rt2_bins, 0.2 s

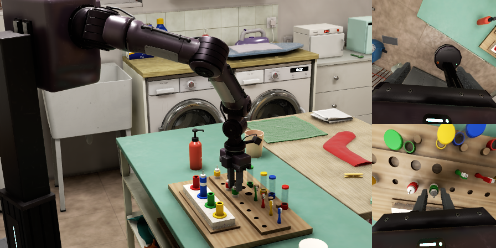R 435 -388 73, 0 0 -100, -19 -98 0, 30. L 369 299 534, 0 0 -100, 0 -100 0, 110. Base. Camera -718 -1385 809, 65 69 -32, 72 -69 -3

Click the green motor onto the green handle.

0 128 128 128 128 128 128 255 128 128 128 128 128 128 0 128 128 128
